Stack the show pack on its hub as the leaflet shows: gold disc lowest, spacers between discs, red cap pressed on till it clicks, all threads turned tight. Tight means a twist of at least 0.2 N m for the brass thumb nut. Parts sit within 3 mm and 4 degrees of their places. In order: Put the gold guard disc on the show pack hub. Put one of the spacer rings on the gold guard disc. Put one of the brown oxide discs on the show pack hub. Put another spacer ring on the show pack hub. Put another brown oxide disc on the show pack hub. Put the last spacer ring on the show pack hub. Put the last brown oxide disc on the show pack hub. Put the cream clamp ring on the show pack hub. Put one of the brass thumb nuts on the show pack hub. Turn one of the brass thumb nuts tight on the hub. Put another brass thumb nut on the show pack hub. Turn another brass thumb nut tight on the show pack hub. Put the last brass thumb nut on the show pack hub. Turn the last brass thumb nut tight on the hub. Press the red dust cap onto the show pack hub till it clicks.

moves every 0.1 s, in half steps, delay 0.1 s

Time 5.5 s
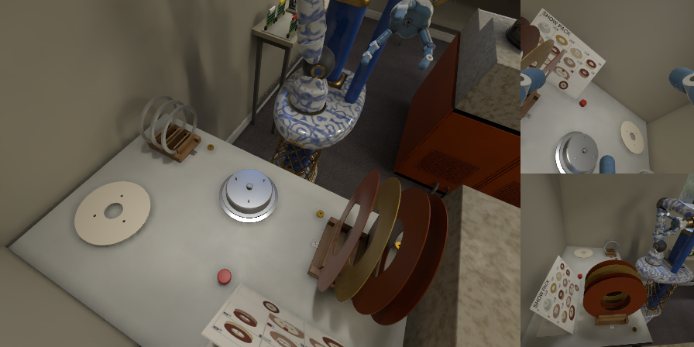C556 R581567377454525415411480542119t500432647i558534647m442534647e532538452

R524532411491480518500t500505500i491494500m509494500
R533536406490478519500t500506500i490494500m510494500
R539538404490476522500t500507500i490494500m510494500
R542540407489472525500t500508500i490494500m510494500
R541538410492466528500t500508500i496498500m504498500
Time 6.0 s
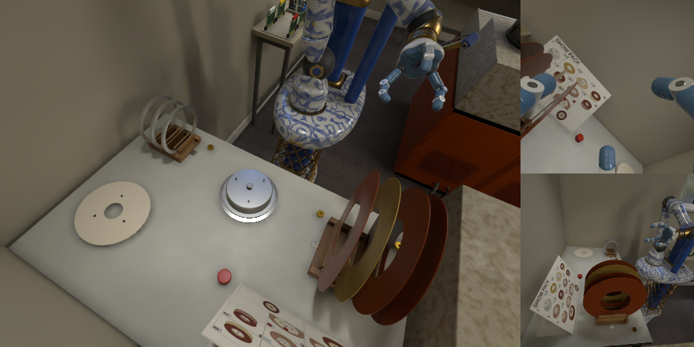C556 R590576352468509406410466527090t500442647i544525647m456525647e548534449

R537536414495462531500t500508500i496498500m504498500
R527530424500458531500t500508500i497498500m503498500
R516522439506456535500t500499500i499499500m501499500
R505512456508456538500t500505499i489493498m511493498e464502504
R498508470510458539500t500502500i499499500m501499500e449504512
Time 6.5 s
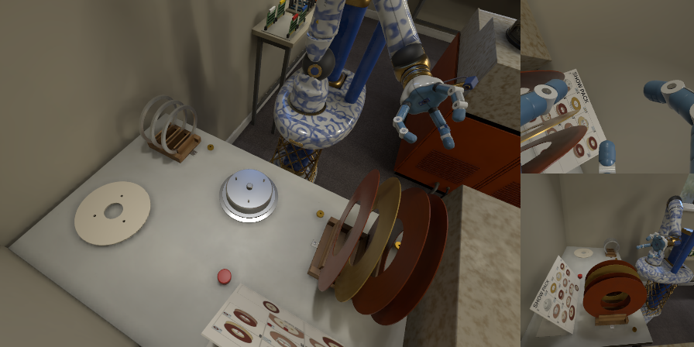C556 R597583333500505400421439497076t500450647i538522647m462522647e553533446

R494506481510458539500t500505500
R491504489511458541500
R486506496511458543500
R483508501512458545500m499501500
R484512506513460544500
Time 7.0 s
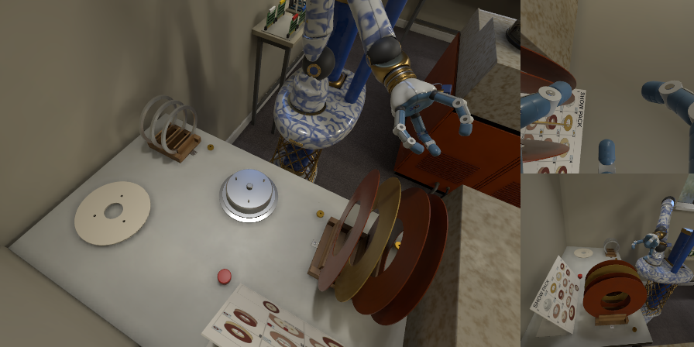C556 R596585331531521407456416467074t500455647i539522647m461522647e539536452

R485516510516462544500
R488518510516466544500
R487516509516468544500
R488516510516468544500
R488514510519470544500e512496492
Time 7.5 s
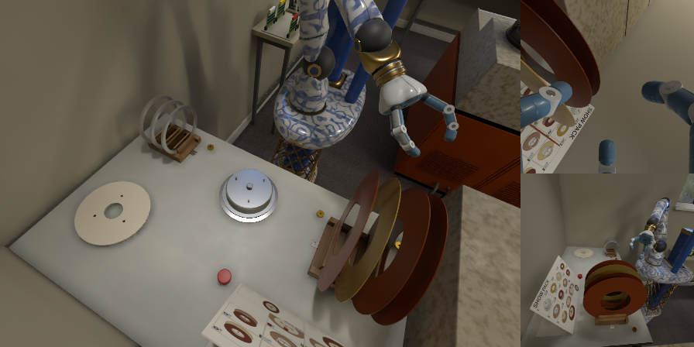C556 R592591334544549424506415448074t500455647i539522647m461522647e531538453

R489512509519474547500e535488489
R495512507518478545500
R497512503516482547500
R499512498516484547500
R503514497515486548500
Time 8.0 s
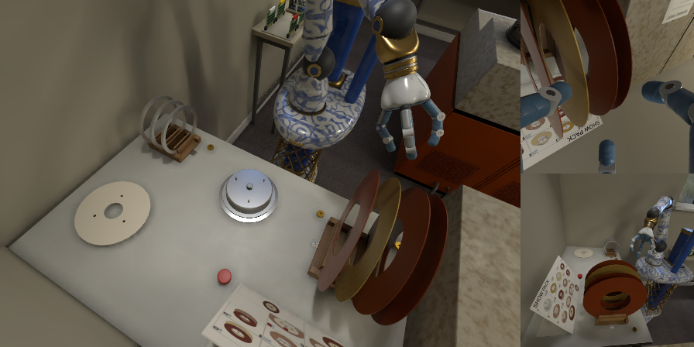C556 R590595336530576442550435442074t500455647i539522647m461522647e543534448

R509516495513488546500
R512518495513492546500
R513520497510494546500
R514524498510496546500
R516526500509496545500
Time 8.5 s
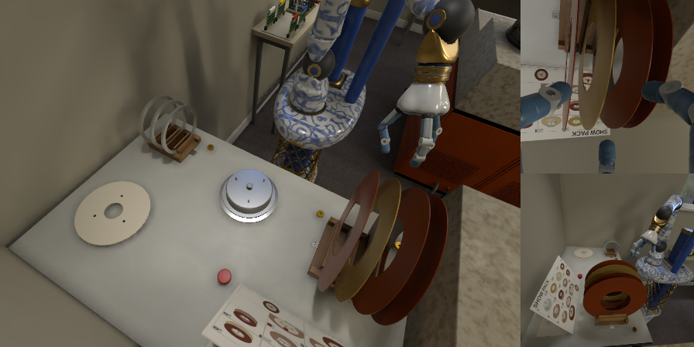C556 R591600336499588453575470442074t500455647i539522647m461522647e563533440

R517528501506498544500
R517528504505498543500
R516524507504498541500
R515522508501498538500e565514490
R512518508500500531500
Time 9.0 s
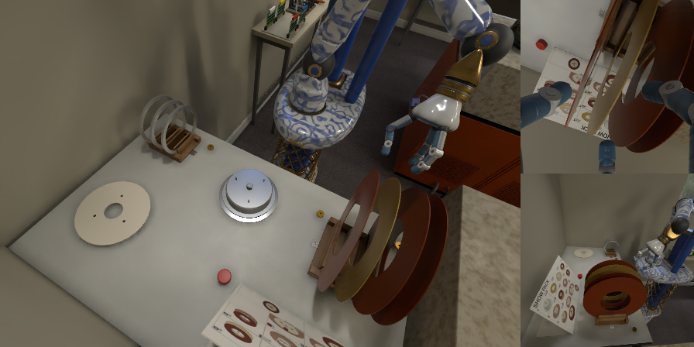C556 R595607337466583456582503443074t500455647i539522647m461522647e580536435

R511512509499500524500
R505508506499500517500
R503504503498500510500
R501502502500500506500
hold
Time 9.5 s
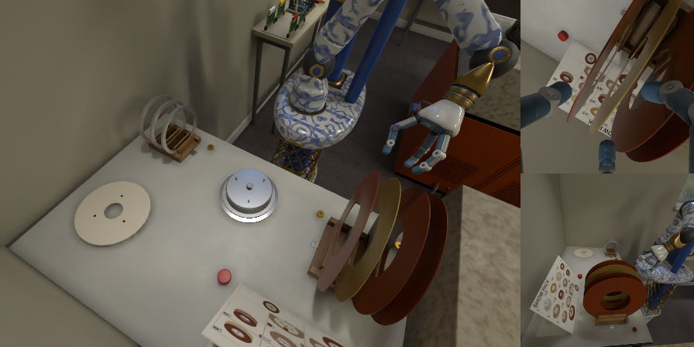C556 R596609338455577455581514443074t500455647i539522647m461522647e587538435

hold
hold
Rt500515501
Rt500508504
Rt500508504
Rt500510502
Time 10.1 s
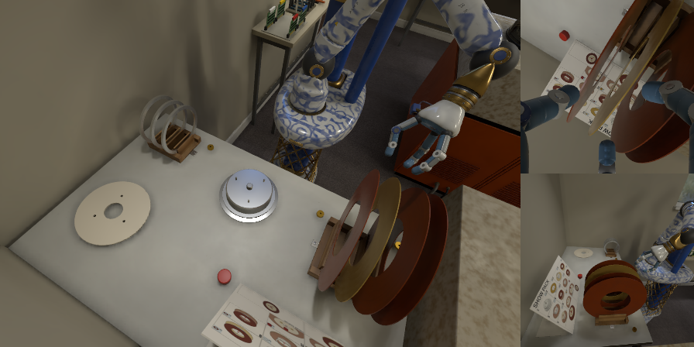C556 R596609338454577455581514443068t500464649i539522647m461522647e587538435

Rt500515500
Rt500516498
Rt500517497
Rt500514497
hold
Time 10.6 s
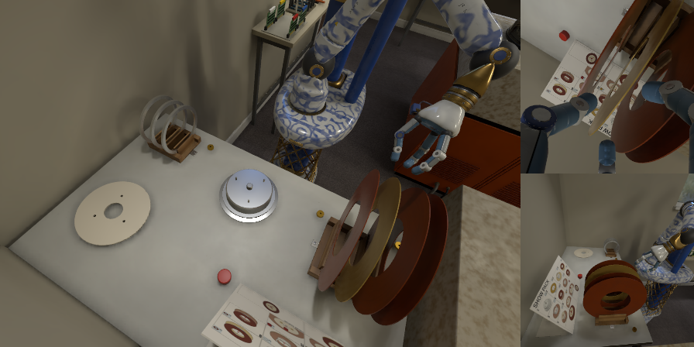C556 R596609338454577455581514443053t500486648i539522647m461522647e587538435

hold
hold
R499506496
R498512491501502502500
R494522481503504503500
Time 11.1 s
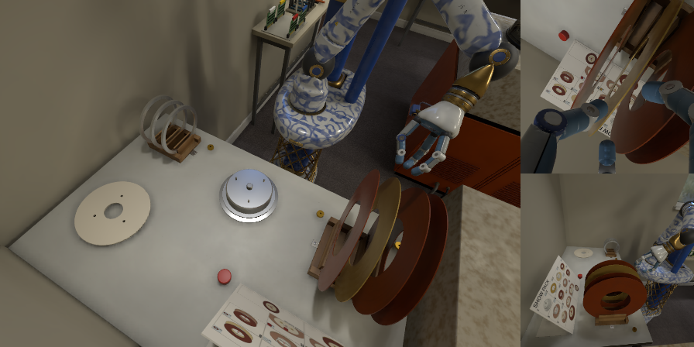C556 R596610337454577456580515442049t500492647i539522647m461522647e588539434

R492532475502506506500
R490540469504508507500
R490542469504506507500
R488540471504504505500
R486536475503502503500
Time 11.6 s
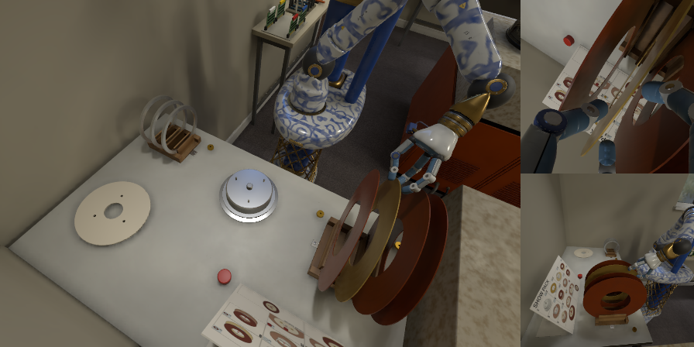C556 R593620330447575461576522439049t500492647i539522647m461522647e599545426

R485534476500502503500
R486534475500502503500
R488534476
R487532479501500502500
R490524485501500502500
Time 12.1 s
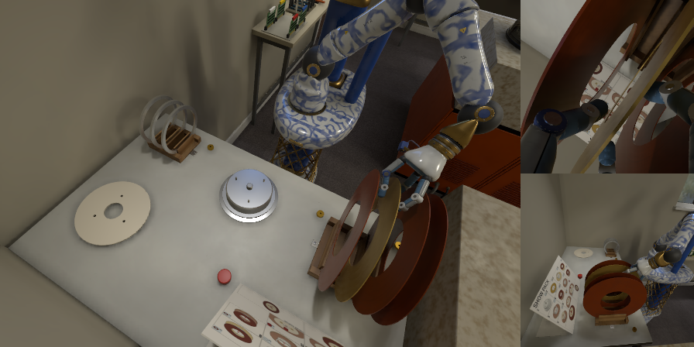C556 R589630323444574463574524438049t500492647i539522647m461522647e603551418

R494514490501500502500
R498506494
hold
hold
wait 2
Rt500519486
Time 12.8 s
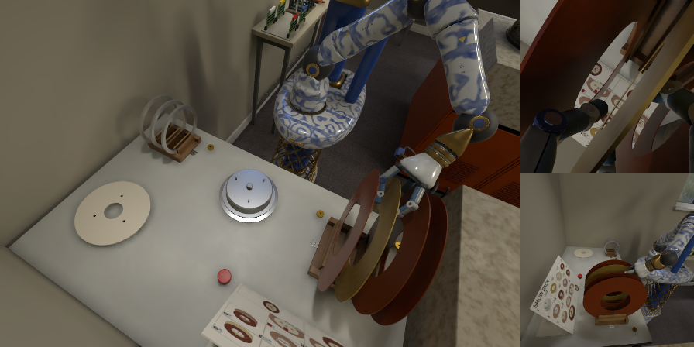C556 R589632322444574463574525438049t500492647i539522647m461522647e604552417

Rt500525482
Rt500523480
Rt500520478
Rt500519477
Rt500518477
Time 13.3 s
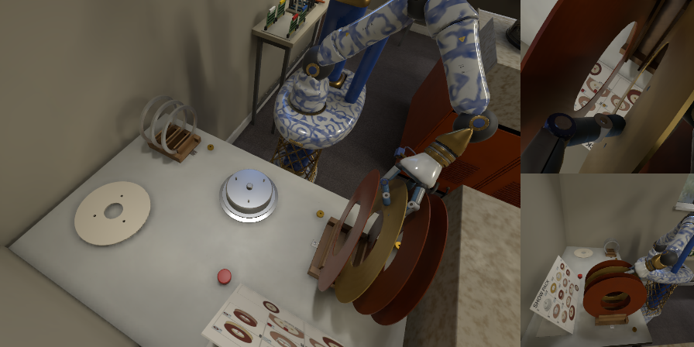C556 R589632322444574463574525438057t500512633i539528647m461530646e604552417

R500498500t500517478i499494500m501492500
Rt500517482
Rt500516482
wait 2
R498494504
R495486507
